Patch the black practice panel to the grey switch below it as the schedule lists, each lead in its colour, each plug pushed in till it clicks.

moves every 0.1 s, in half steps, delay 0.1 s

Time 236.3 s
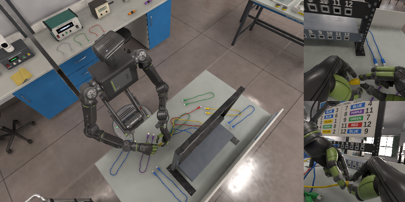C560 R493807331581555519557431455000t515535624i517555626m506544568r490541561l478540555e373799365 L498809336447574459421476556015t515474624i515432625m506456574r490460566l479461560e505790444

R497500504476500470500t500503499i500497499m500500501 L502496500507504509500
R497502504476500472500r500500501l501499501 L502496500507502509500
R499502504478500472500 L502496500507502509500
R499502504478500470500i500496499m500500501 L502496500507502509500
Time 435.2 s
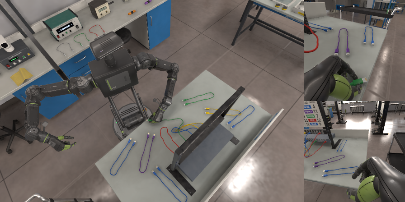C560 R360759328552577537559499419014t515526624i515567625m506544574r490540566l478539560e296727399 L479829390436576502504500600003t517466624i516440624m507456566r490459559l479459553e528781486

Lt497494499i500505499r500499498
L502506502t498489497i502511497m500500499l500500499
L502502502t498487496i502513496m500500498
Lt498486495i502514495r500499499
Lt498486495i502514495r500499499l500499499
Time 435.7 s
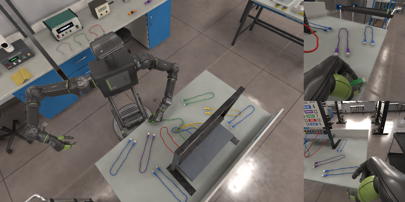C560 R360759328552577537559499419014t515526624i515567625m506544574r490540566l478539560e296727399 L479828391436577503504500600002t517465624i516441624m507456564r490458557l478459552e528781486

hold
hold
Lt499493498i501507498
Lt500501500i499500500l500501501
Lt500502500i500498500
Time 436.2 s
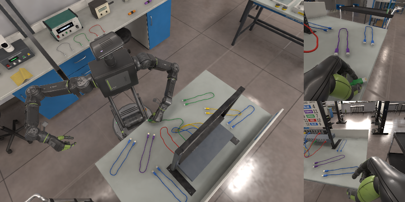C560 R360759328552577537559499419014t515526624i515567625m506544574r490540566l478539560e296727399 L479828391436577503504500600002t517465624i516441625m507456564r490457557l478458551e528781486

Lt500504500i500496500
Lt500504500i500495500
hold
Lt499503500
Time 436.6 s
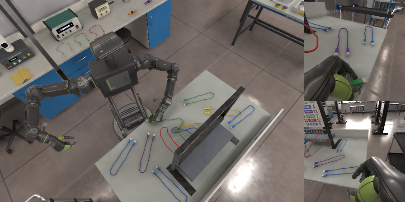C560 R360759328552577537559499419014t515526624i515567625m506544574r490540566l478539560e296727399 L479829391436577503504500600007t518469624i516438624m507456564r490457557l478459552e528781486

hold
Li499497500
Li499496501
Lt498502501
hold
Li499497501
L502498500i499497501
L502492500
